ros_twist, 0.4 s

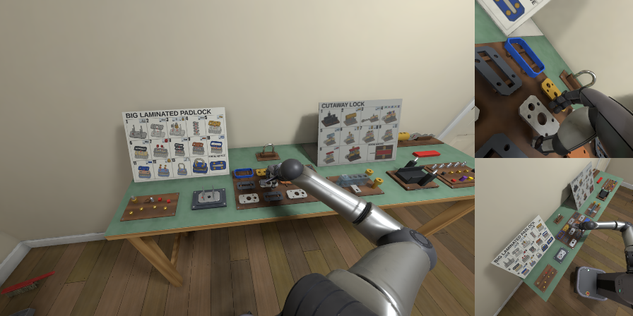R 439 -412 26, 5 -2 -100, 90 -43 6, 50, tips 13 8 104, 20 70 105, 5 71 105, -8 34 56. Base. Head -32 40. Camera 122 -48 544, 65 -41 -64, -53 -85 0

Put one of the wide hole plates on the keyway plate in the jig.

twist: {linear: {x: 0.000, y: 0.000, z: -0.007}, angular: {x: 0.01, y: 0.00, z: 0.00}}
gripper: {position: 0.050}
thumb: {thumb_x: 0.000, thumb_y: 0.000, thumb_z: 0.000}
index: {index_x: 0.000, index_y: 0.000, index_z: 0.000}
middle: {middle_x: 0.000, middle_y: 0.000, middle_z: 0.000}
ring: {ring_x: 0.000, ring_y: 0.000, ring_z: 0.000}
cmd_vel: {linear: {x: 0.000, y: 0.000}, angular: {z: 0.000}}
head: {pan: 0.00, tilt: 0.00}
